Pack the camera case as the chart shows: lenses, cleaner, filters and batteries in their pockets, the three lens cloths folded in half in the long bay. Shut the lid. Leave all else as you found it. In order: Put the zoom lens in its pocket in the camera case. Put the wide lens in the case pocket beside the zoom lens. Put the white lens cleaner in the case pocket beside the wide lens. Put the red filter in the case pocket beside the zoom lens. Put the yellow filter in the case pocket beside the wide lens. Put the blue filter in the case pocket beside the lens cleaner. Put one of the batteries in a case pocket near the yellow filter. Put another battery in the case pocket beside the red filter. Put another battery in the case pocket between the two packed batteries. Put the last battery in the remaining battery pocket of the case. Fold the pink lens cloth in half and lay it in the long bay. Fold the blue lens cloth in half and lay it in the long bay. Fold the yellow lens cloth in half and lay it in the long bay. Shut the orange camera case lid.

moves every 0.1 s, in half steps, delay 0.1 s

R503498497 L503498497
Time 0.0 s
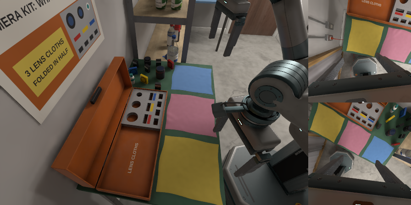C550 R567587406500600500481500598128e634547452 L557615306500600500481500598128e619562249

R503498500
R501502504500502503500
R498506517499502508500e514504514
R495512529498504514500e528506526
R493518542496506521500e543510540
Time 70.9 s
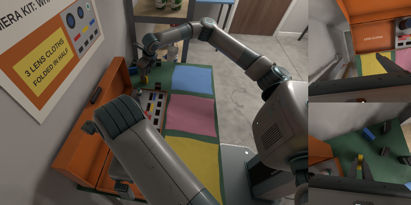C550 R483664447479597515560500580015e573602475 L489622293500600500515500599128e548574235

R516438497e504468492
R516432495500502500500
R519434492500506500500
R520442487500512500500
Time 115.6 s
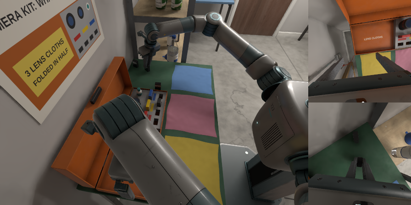C550 R487662474484597520577500563019e581597481 L489622293500600500515500599128e548574235

R504426492500502500500e493470482
R506428485500504500500e495470481
R512440464500508500500e494470479
R517452445500514500500
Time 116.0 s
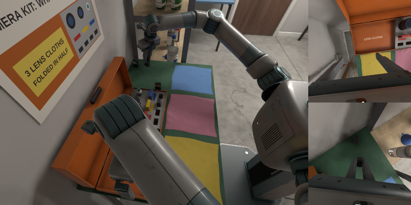C550 R487652474484597520578500563019e581593479 L489622293500600500515500599128e548574235

R523468420500522500500
R529480402500526500500
R534486388500530500500
R534490383500532500500
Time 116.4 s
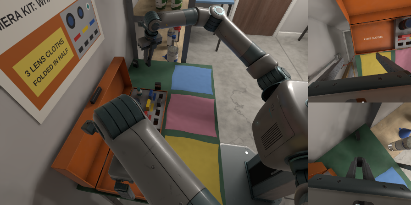C550 R490646463486597522584500555019e580588475 L489622293500600500515500599128e548574235

R536490382499532498500e472470456
R534492380499532498500e470470450
R534492380499532498500e467472447
R534494380499532498500e465476444
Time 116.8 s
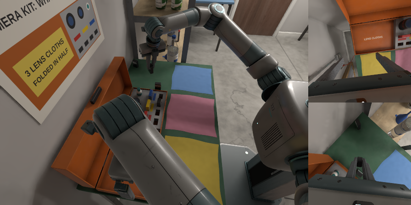C550 R495644444490597524592500540019e577583469 L489622293500600500515500599128e548574235

R529494379498530501500e463474438
R525496378500530500500
R519496377500528500500
R513496376500526500500
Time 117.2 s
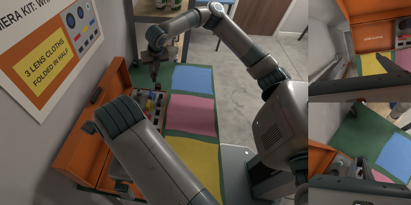C550 R500644425494597525597500523019e572578460 L489622293500600500515500599128e548574235

R509498377497524500500
R508498378497522500500e456486410
R506498377498522501500
R508498376500524500500
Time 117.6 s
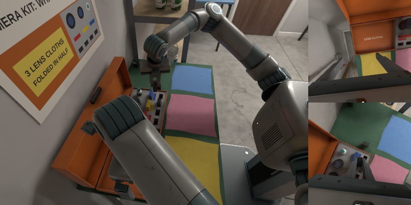C550 R501644406498597526600500509019e565576447 L489622293500600500515500599128e548574235

R507498374500524500500
R506500377500524500500
R506502383498522501500
R506504393498520501500
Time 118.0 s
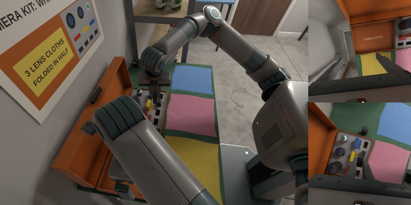C550 R502643386501597526600500496019e559574431 L489622293500600500515500599128e548574235

R505512411498516501500e477506424
R505520432500512500500
R505530458500508500500
R504538479
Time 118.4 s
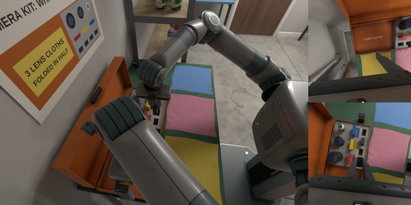C550 R502645370504597526599500486019e555574418 L489622292500600500515500599128e548574235

R504540492
R502538499498500501500
R503528500
R501520502
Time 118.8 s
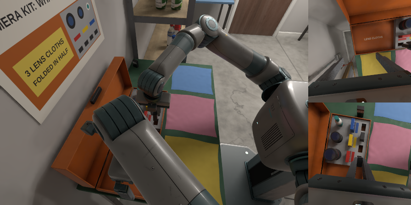C550 R503652367504597526599500484019e553577416 L489622293500600500515500599128e548574235

hold
hold
hold
hold
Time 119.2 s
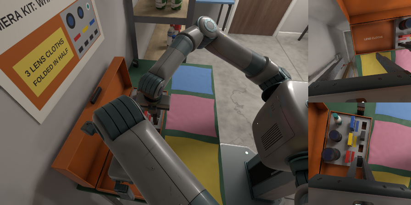C550 R502654367504597525599500484019e552578417 L489622293500600500515500599128e548574235

hold
hold
R503498503
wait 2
R504498502
R504502502
R504506502
R504510502
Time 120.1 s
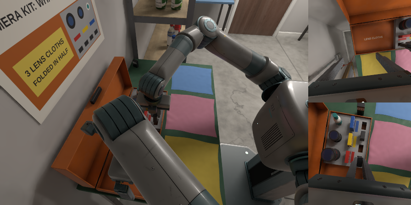C550 R503655367504597525599500484019e552578417 L489622293500600500515500599128e548574235

R504512502
R504512502
R501512502
R501512502
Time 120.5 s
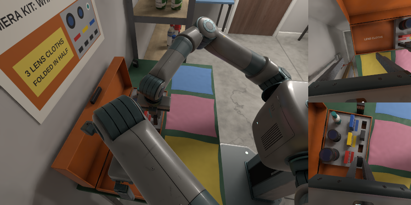C550 R503657367504597525599500484019e552579417 L489622293500600500515500599128e548574235

R501514502
R503514500
R503514500
R503514503
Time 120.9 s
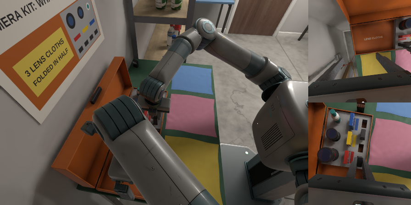C550 R503659367504597525599500484019e551580417 L489622293500600500515500599128e548574235

R503514503
R503514503
R503512500
R503512500
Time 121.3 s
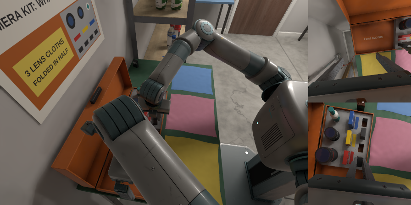C550 R503662367504597525599500484019e551581418 L489622293500600500515500599128e548574235

R503512500
R501514502
R501514502
R501512502
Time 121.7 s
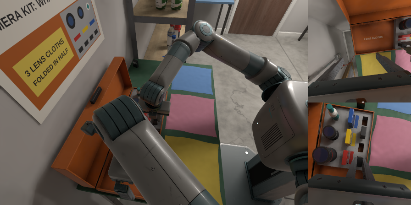C550 R503664367504597525599500484019e550583418 L489622293500600500515500599128e548574235

R501498502
hold
hold
hold
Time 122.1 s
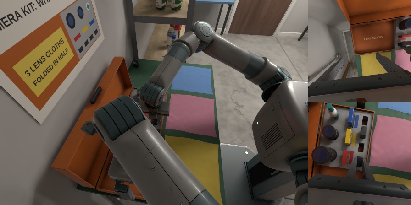C550 R503664367504597525599500484019e550583418 L489622293500600500515500599128e548574235

hold
hold
R503498500500500500507
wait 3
R503492503
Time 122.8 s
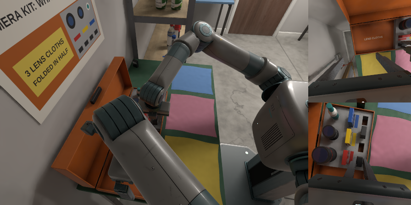C550 R503664367504597525599500484026e550583418 L489622293500600500515500599128e548574235

R503484503
R503470500
R502456499
R502442499
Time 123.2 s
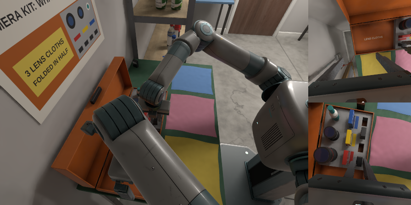C550 R503662367504597525599500484026e550582418 L489622293500600500515500599128e548574235

R501434504500498500512
R501436517501496502500
R499444537501490502500
R496456562504484502500
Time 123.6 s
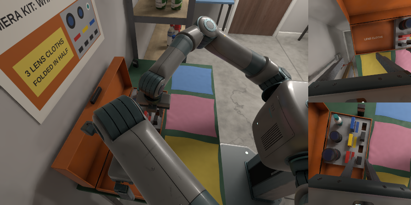C550 R503652368504597525599500486038e552578418 L489622292500600500515500599128e548574235

R494468585504478502500
R491480604507472502500e525490570
R490486616507468502500
R490490621508466504500
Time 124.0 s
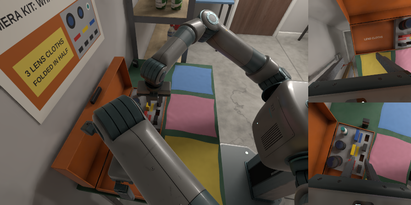C550 R501648381499596528600502498038e556576426 L489622293500600500515500599128e548574235

R489490624508466504500
R489492624508466504500
R489490624508468504500
R488490622508468504500e542508584
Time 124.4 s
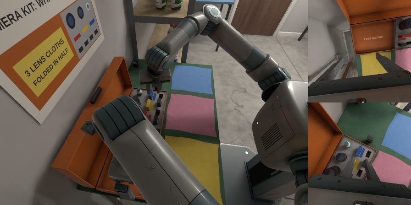C550 R499646401492595531598503517038e561575440 L489622293500600500515500599128e548574235

R488490622508466504500e545508582
R487492621508466504500
R485494622508466504500
R480496619508468504500
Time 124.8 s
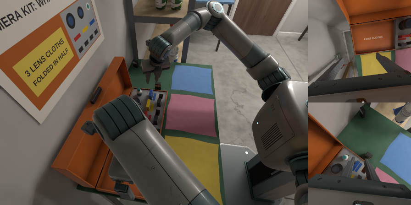C550 R497645420484593533594504535038e569576454 L489622293500600500515500599128e548574235

R473498619508468504500
R465500616508470504500
R458502613508470504500e527528550
R454504612508470504500e524528542
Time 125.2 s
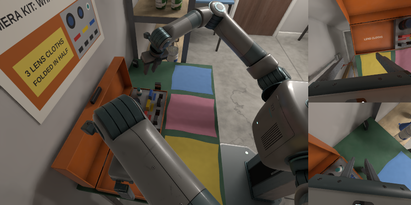C550 R492645439476591533586504551038e576581466 L489622293500600500515500599128e548574235

R451506611508470504500
R451506611508470504500
R451506611508470504500
R451506611507470505500
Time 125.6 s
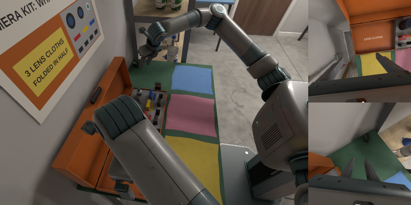C550 R484646456470590532576503565038e580585473 L489622293500600500515500599128e548574235

R450506610507472505500
R450504607507472505500
R452508603508472504500
R457512591508476504500
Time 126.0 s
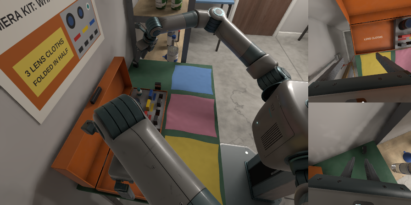C550 R475648474463588529565502576038e582591478 L489622293500600500515500599128e548574235

R463520576505480503500
R471528554505486503500
R479534535503492503500e487522500
R485540520
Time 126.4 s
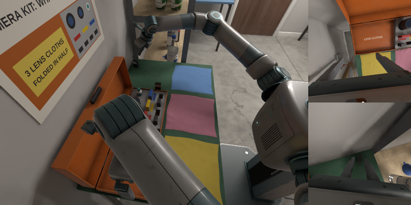C550 R469651486459587527556500583038e581596480 L489622293500600500515500599128e548574235

R489544512
R489546509
R491546508
R491542508
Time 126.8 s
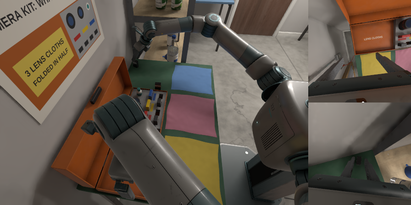C550 R467659488458587527555500583038e580599481 L489622293500600500515500599128e548574235

R494538505
R494528502
R496518501
R500510500
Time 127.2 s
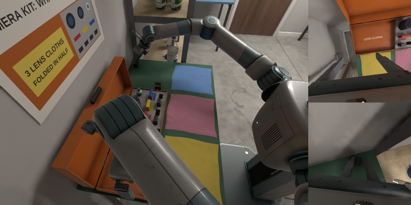C550 R465665489458587527555500583038e579603481 L489622293500600500515500599128e548574235

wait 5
R500496497
hold
hold
hold
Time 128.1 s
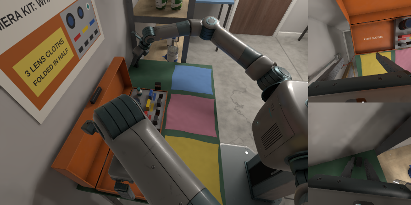C550 R465666489458587527555500583038e578603481 L489622293500600500515500599128e548574235

R502498496
R501498494500500500497
hold
R500498497500500500497
hold
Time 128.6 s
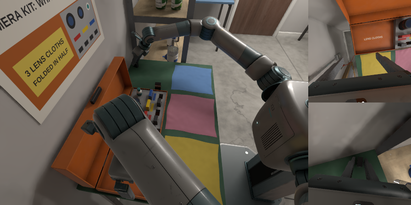C550 R465666489458587527555500583032e578603480 L489622293500600500515500599128e548574235

R502496499500500500497
hold
R502496499500500500497
hold
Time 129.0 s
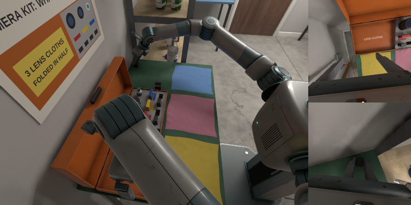C550 R465666489458587527555500583026e578603480 L489622293500600500515500599128e548574235

R502498499500500500497
hold
R502498499500500500497
hold
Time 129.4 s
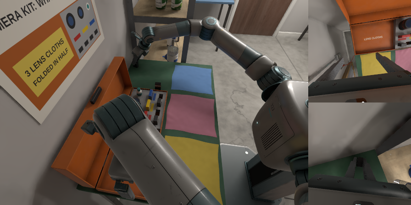C550 R465666489458587527555500583020e578603480 L489622293500600500515500599128e548574235

R502498499500500500497
hold
R503498497501500502497
hold
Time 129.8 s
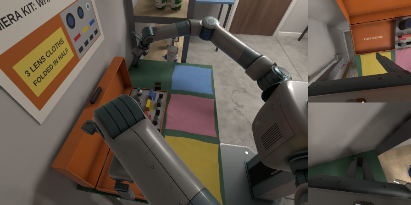C550 R465666489458587527555500583019e578603480 L489622293500600500515500599128e548574235

hold
hold
R502498499
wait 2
R504492499
R504484499
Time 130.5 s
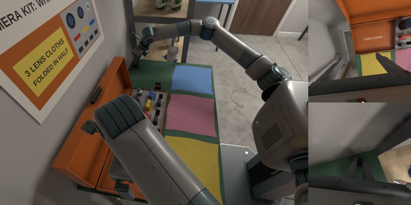C550 R465666488458586528555500583019e578603480 L489622293500600500515500599128e548574235

R507468497
R509454495
R512442493
R514432492
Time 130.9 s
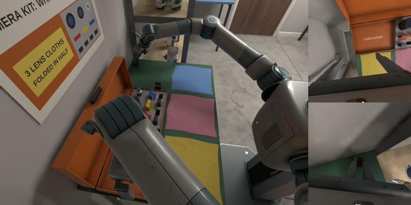C550 R465661488458586528555500583019e579602480 L489622293500600500515500599128e548574235

R516428487
R520430484500504500500
R526440472500508500500
R535450457500516500500e506462488
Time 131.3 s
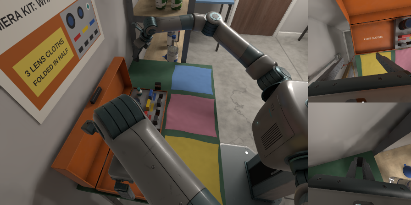C550 R468651486458586528556501583019e581597480 L489622293500600500515500599128e548574235

R545464435499524498500
R556476419500530497500
R561484407500534500500
R566490403502538499500
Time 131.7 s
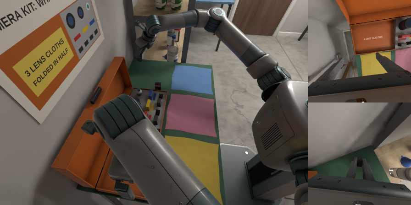C550 R475645476462587533566500575019e582591479 L489622293500600500515500599128e548574235

R569492401500538500500
R569492401499540498500
R569494398499540498500e475464456
R569494398499540498500e471462449
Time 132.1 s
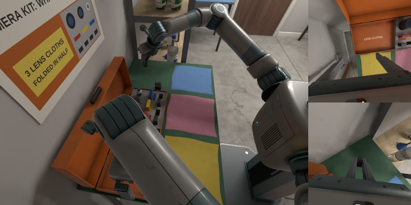C550 R485644461470586540580500560019e581585475 L489622293500600500515500599128e548574235

R567494395499538498500
R561494394499538498500
R553494393499536498500
R545494390500536500500
